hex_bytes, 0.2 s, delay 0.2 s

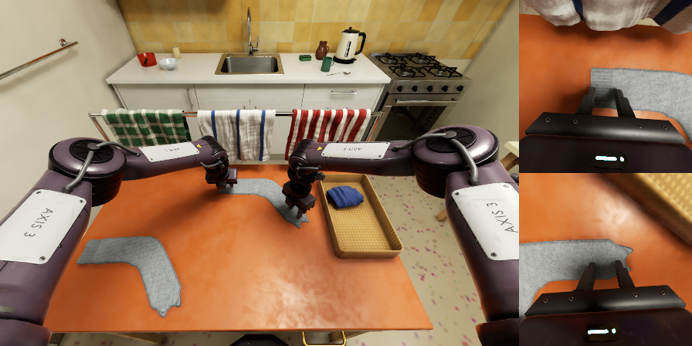R 131 640 417, 0 100 0, 60 0 -80, 36. L -138 637 547, 0 93 38, 100 0 -1, 36. Base. Head 0 46. Camera 1508, 0 72 69, 100 0 0

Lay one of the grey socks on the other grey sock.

8017FC81C800800800ABD7FC80181D800800800AB6800800800800800
